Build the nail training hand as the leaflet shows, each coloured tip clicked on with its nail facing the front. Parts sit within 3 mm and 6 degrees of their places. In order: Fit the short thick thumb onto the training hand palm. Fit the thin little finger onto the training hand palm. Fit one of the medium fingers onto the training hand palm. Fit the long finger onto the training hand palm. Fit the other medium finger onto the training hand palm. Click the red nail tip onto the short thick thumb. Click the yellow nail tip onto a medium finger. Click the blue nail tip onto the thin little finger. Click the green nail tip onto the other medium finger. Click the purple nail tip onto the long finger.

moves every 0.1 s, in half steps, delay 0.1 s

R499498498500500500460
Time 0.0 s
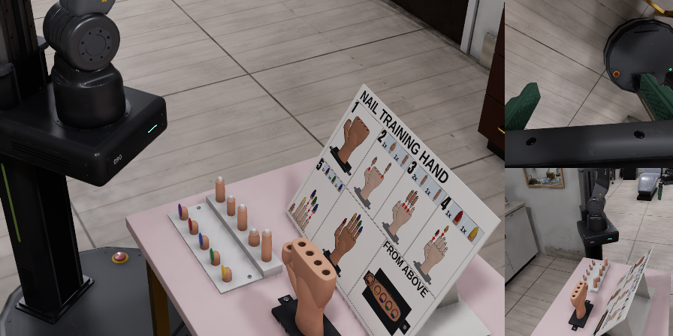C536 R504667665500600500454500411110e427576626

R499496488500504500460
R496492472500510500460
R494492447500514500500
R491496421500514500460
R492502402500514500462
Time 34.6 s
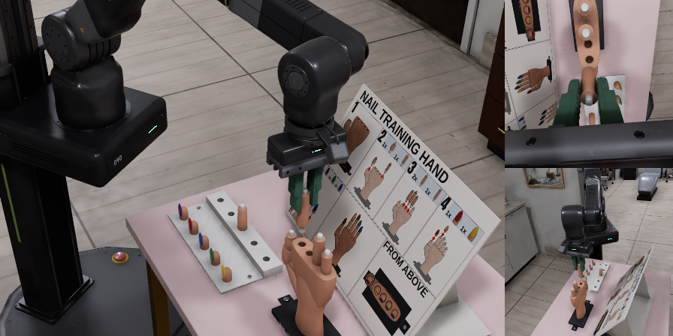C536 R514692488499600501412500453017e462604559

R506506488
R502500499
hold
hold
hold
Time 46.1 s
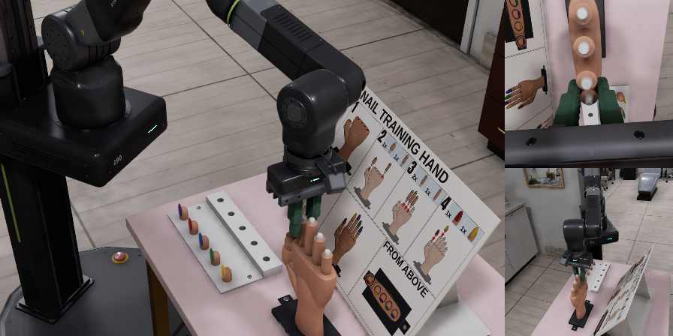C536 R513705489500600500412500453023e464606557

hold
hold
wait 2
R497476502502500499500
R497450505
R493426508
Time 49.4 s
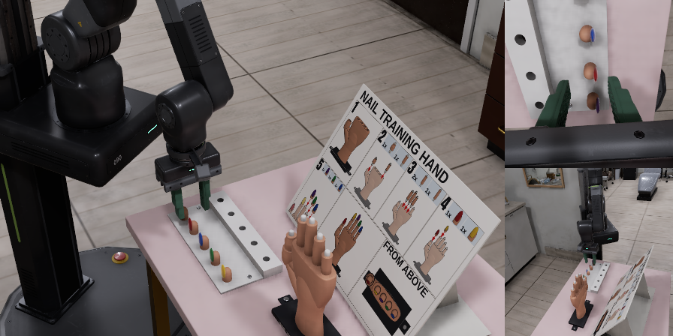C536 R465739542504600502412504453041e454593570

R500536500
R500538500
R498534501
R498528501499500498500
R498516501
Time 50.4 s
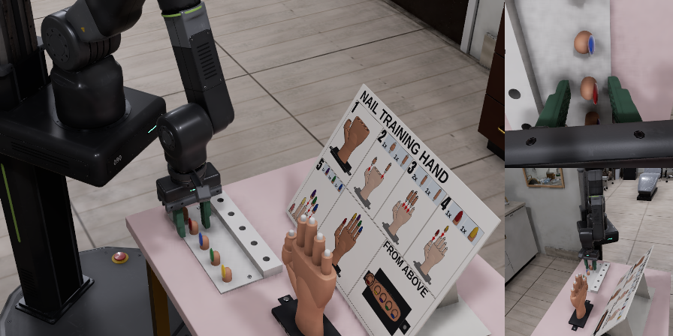C536 R465751542504600502412505453041e462602562

hold
hold
hold
hold
hold
R498480501
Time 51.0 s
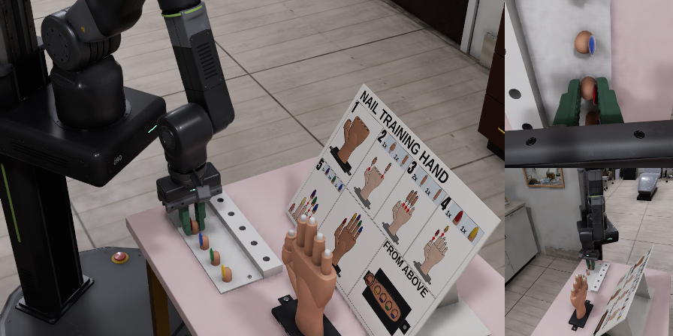C536 R465751542504600502412505453017e462602562

R502458499
R511438489
R523428474
R538428460
R549434452
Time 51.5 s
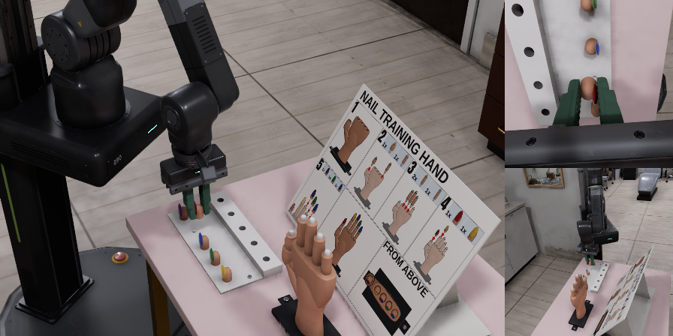C536 R469736538504600502412505453017e454593569

R554440445
R554444442
R558448441
R560450440
R560452440
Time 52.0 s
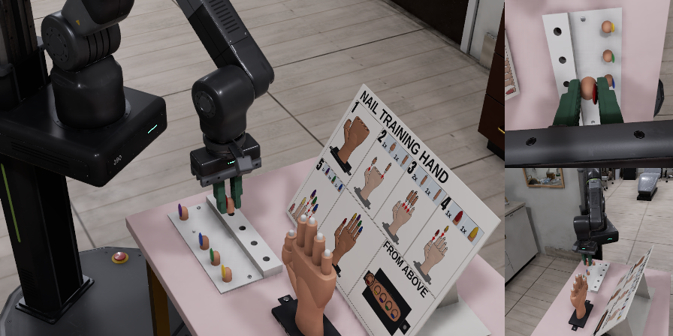C536 R484720522504600502412505453017e450590571

R559452439
R560456437
R560458437
R555464444
R547472450
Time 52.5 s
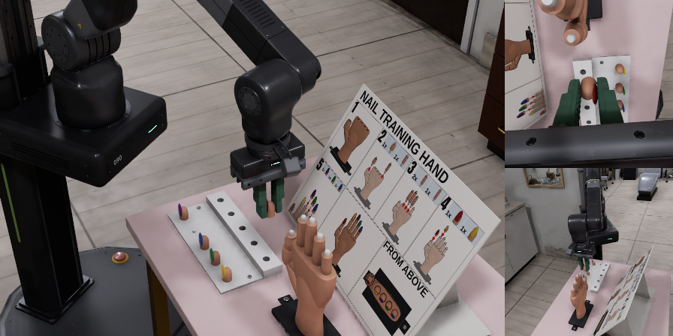C536 R502708504504600503412505453017e455595566

R536488464
R523502477
R510504490
hold
hold
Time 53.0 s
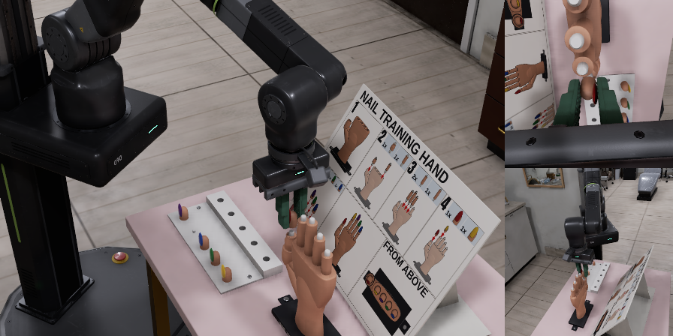C536 R509706497504600503412505453017e460601561

R500508503
R500520503
R500524503
R500520503
R500518503
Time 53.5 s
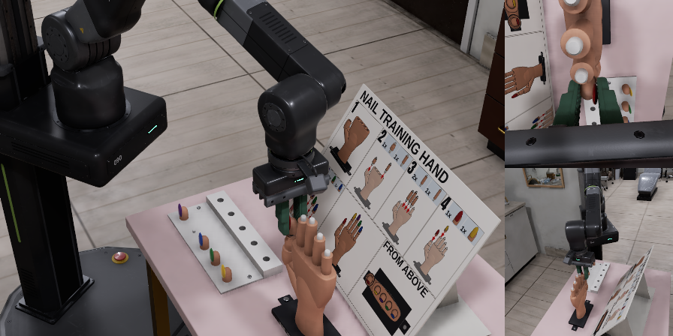C536 R509710497504600502412505453017e461602560

R500520503
R498520501
R498516501
R497514502
hold
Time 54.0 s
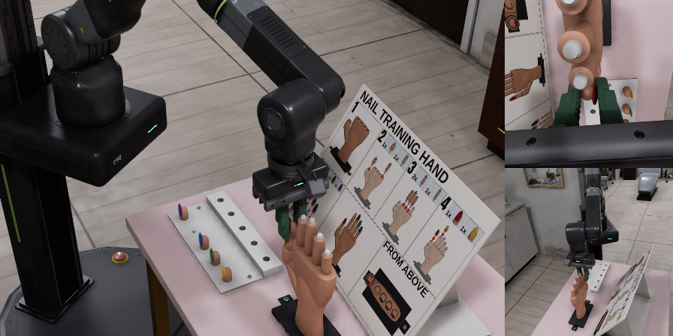C536 R509712497505600502412505453017e462603559

hold
R498504504
R498496504
R498494504
hold
hold
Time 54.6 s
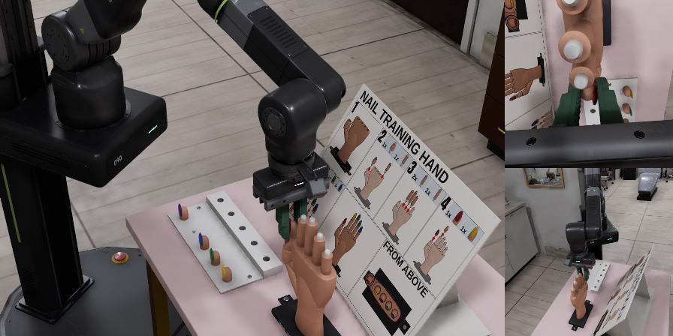C536 R509712497504600502412505453017e461603559

hold
R498500501
R498504501500500500523
hold
hold
hold
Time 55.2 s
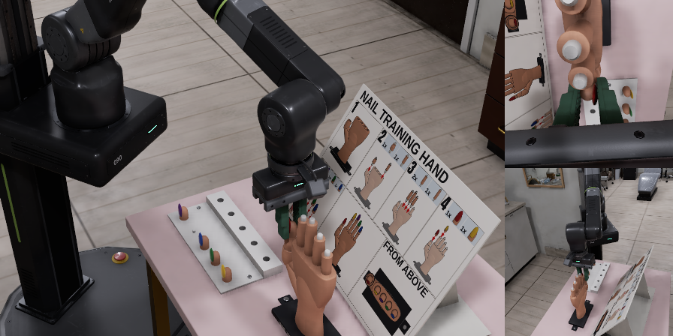C536 R509712497504600502412505453017e461603559

hold
R500498503
hold
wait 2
R498478501
R497456502
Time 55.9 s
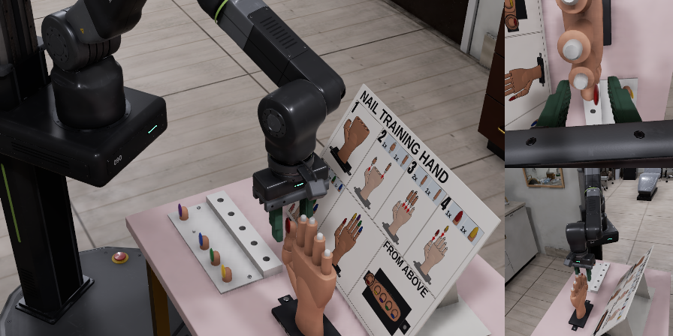C536 R509712497504600502412505453040e462603559

R495434504
R494426505
R488436507
R482460509
R476494514
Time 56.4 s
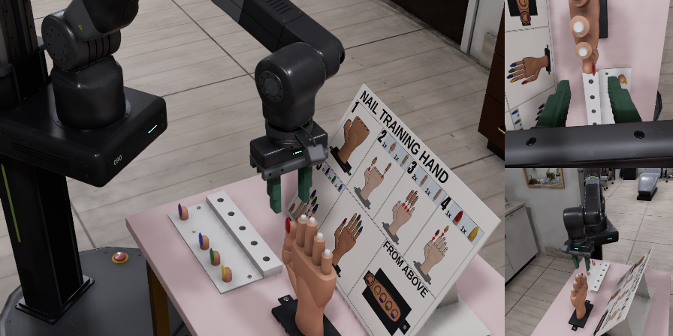C536 R507696498504600502412505453040e456597564

R468522518
R457548523
R448564528
R444574529
R445580528
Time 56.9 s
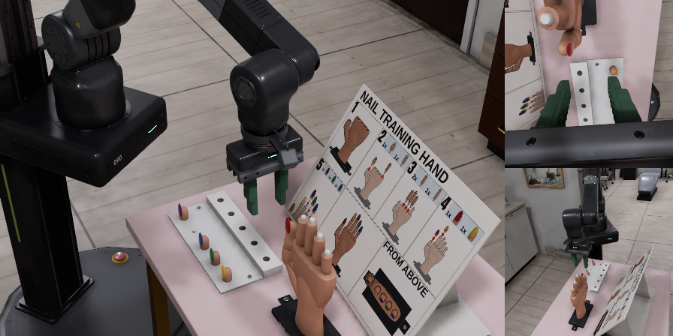C536 R497705503504600502412505453040e452594565

R450584527
R454584526
R460584521
R470580516
R483566511
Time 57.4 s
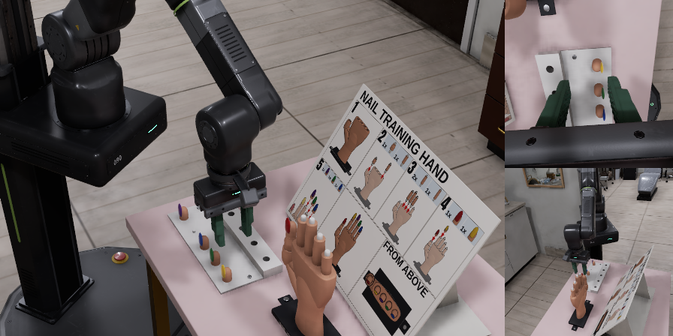C536 R484728509504600502412505453040e454598560

R492544506
R495522504
hold
hold
hold
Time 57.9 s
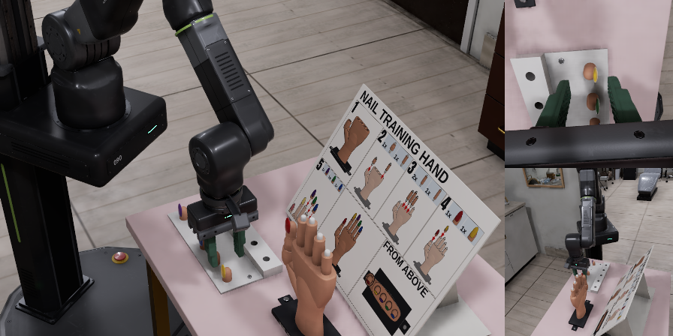C536 R482739510504600502412505453040e458603555

R501510502
R501526502
R498536501
R497538502
R498534501
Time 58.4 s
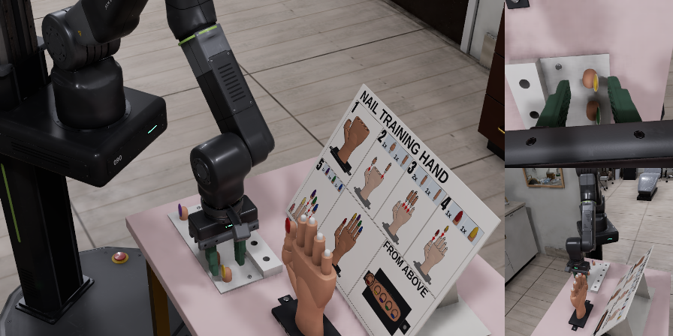C536 R482746510504600502412505453040e460607553

R498526501
R498514501
hold
hold
R500498503500500500460
hold
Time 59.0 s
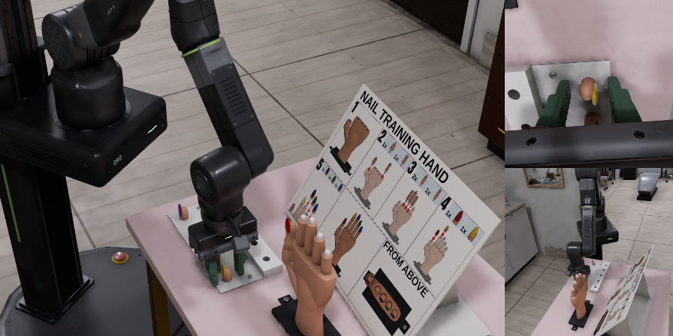C536 R482751510504600502412505453040e463611550

hold
hold
hold
hold
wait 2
R498476501
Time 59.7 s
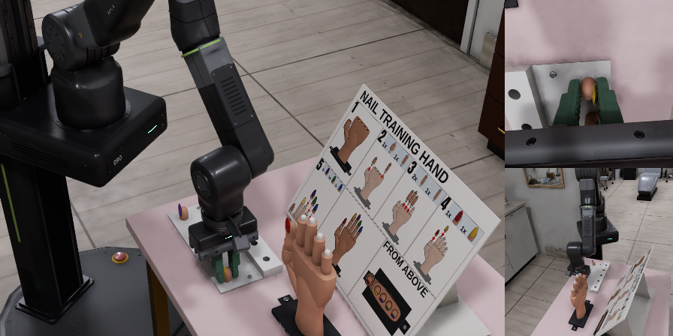C536 R482751510504600502412505453017e463611550

R500450500
R503424500
R506406498
R512398493
R521396488
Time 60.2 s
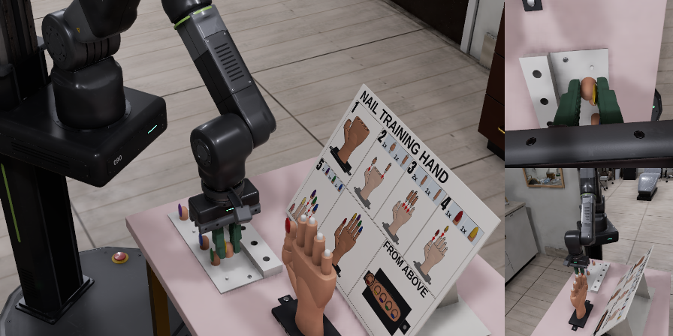C536 R483732509504600502412505453017e456601557

R531398481
R537402476
R545408470
R554414465
R562424459
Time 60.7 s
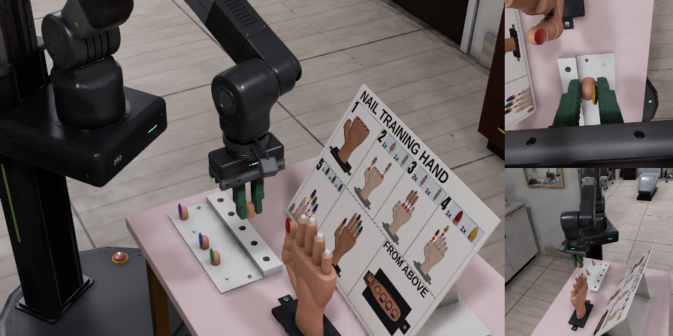C536 R493705502504600502412505453017e450593565

R567434455
R565446457
R559462461
R540486474
R524506486
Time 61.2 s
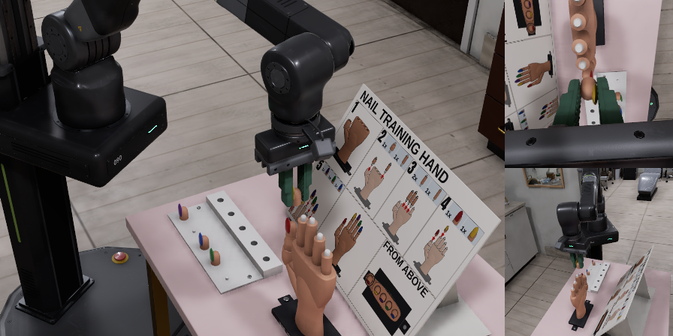C536 R511691490504600503412505453017e457599561

R511508494
hold
hold
hold
R498512504
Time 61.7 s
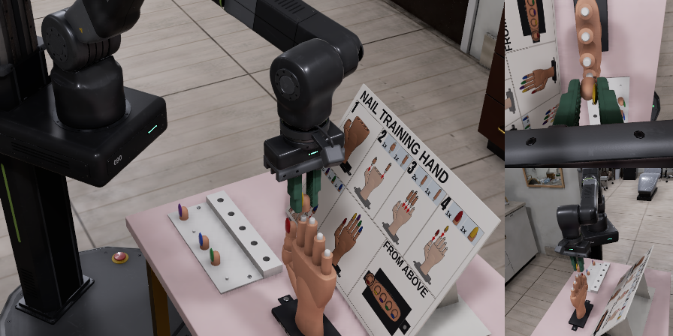C536 R513692489504600502412505453017e460602559

R498522504
R500522503
R500518503
R500518503
R500520503
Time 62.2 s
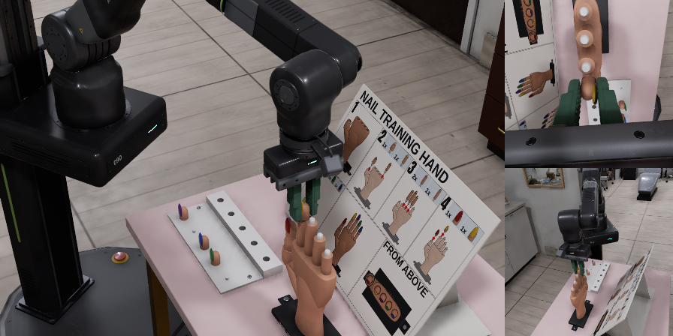C536 R513696489504600502412505453017e461603558

R500520503
R500516503
R497514502
hold
hold
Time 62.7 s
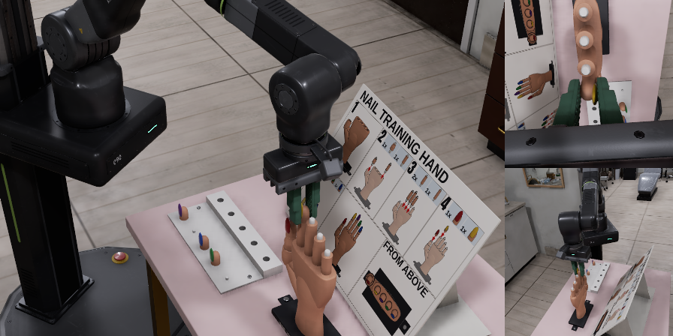C536 R513698489505600502412505453017e461604558

R500504503
R498496504
R498494504
hold
hold
hold
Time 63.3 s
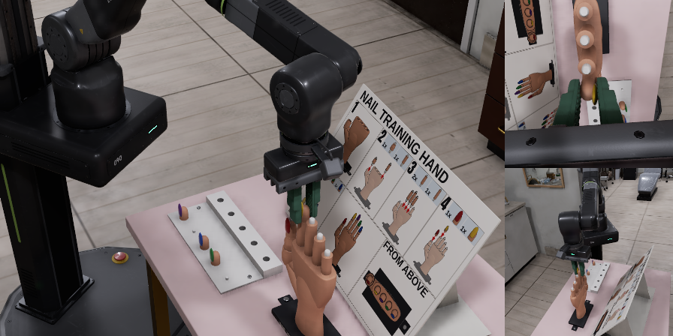C536 R513698489504600502412505453017e461603558

R498500501
R498502501500500500523
hold
R500500503
hold
hold
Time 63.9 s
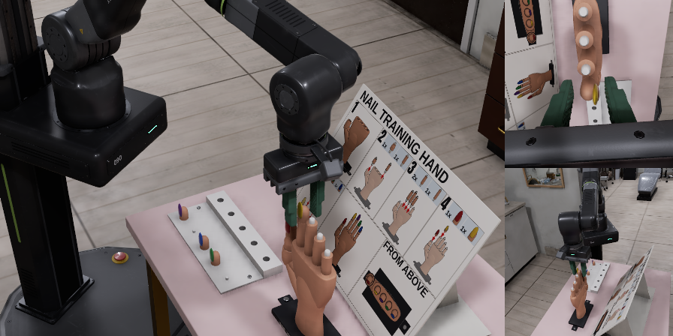C536 R513698489504600502412505453040e461604558

hold
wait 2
R497476502
R497452502
R495428507
R491418512
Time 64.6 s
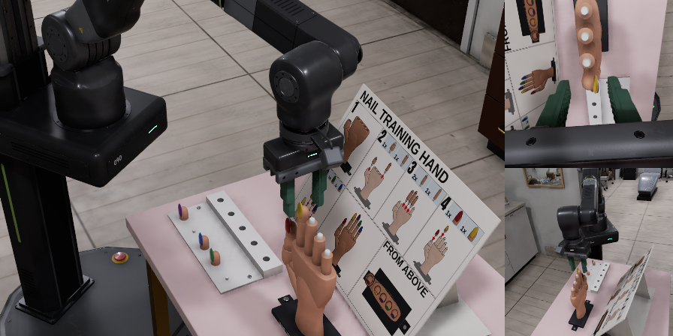C536 R513691489504600502412505453040e460602559

R485430517
R477456523
R471494531
R463526537
R458554543
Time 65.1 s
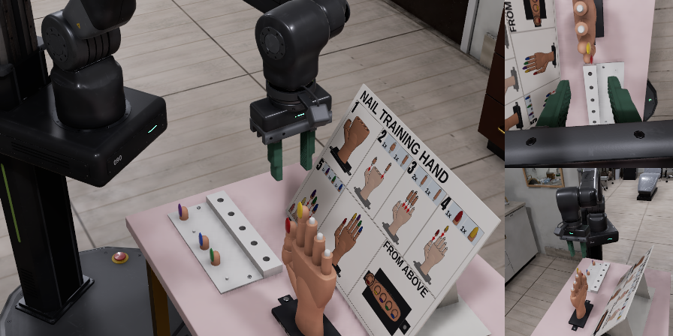C536 R507681495504600502412505453040e453595565

R453568550
R450574552
R448576554
R447576552
R447578552
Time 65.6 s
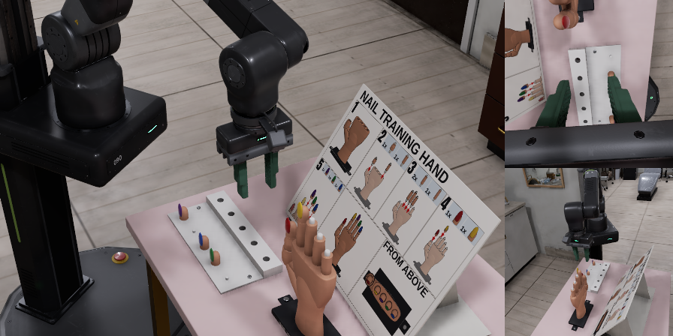C536 R493701509504600502412505453040e448590570

R450578552
R450576552
R450578552
R448578551
R451576548
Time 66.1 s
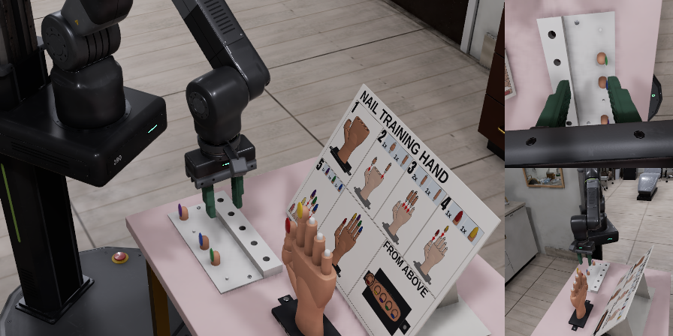C536 R479723523504600502412505453040e449590570

R458570543
R468556533
R479540522
R489520511
hold
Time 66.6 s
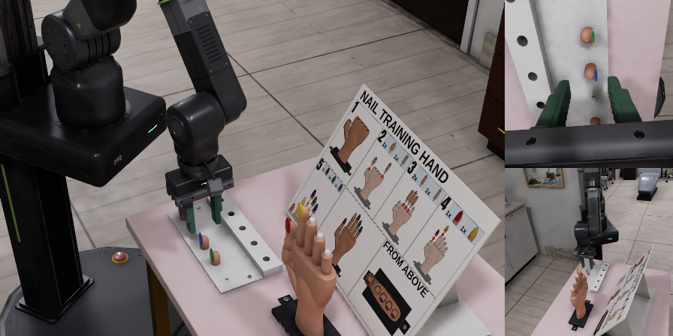C536 R470739531504600502412505453040e454595565

hold
hold
R500514500
R500528500
R500536500
R498538501
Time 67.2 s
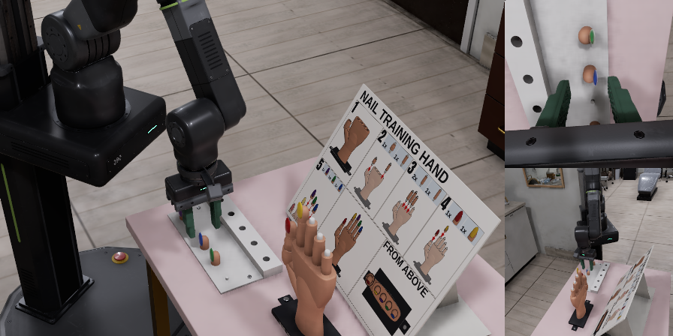C536 R470742531504600502412505453040e457598563

R498534501
R500526503
R498514504
hold
R498498501
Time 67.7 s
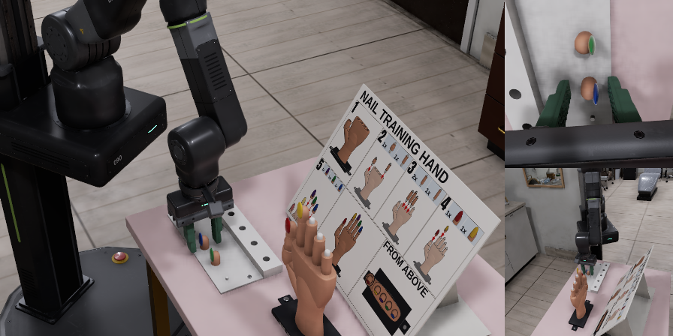C536 R470751531504600502412505453040e462604558

R500498500500500500460
hold
hold
hold
hold
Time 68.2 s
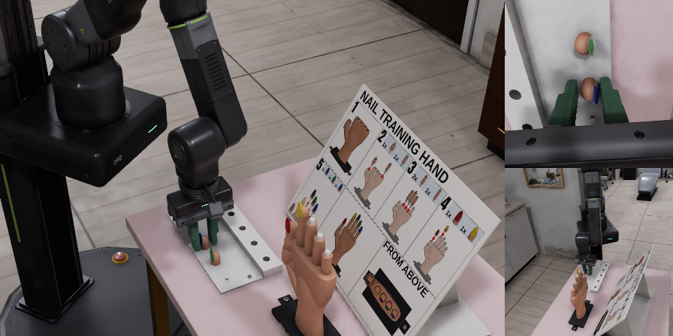C536 R470750531504600503412505453018e462604558

hold
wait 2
R498478501
R498452501
R500428500
R505412496
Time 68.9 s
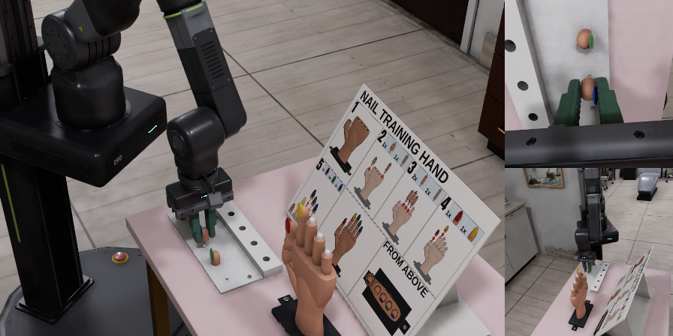C536 R470743531504600502412505453017e458600561

R510402490
R513398485
R520400477
R527404469
R535410460
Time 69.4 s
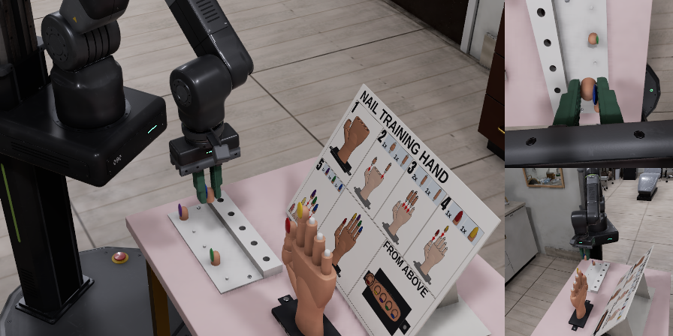C536 R475716526504600502412505453017e444586575

R543416454
R548426447
R553434441
R556442436
R558450431
